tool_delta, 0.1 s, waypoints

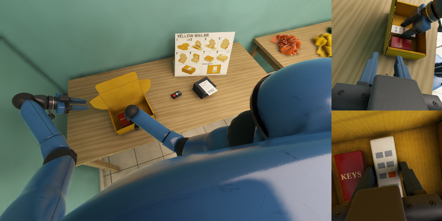R -212 805 402, -19 90 38, 89 0 45, 55. L -443 631 377, 67 67 33, 46 -2 -89, 35. Base. Camera 831, 0 88 48, 100 0 0

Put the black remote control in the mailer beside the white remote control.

R513500473500500500500 L500501499500500500500 B500500500
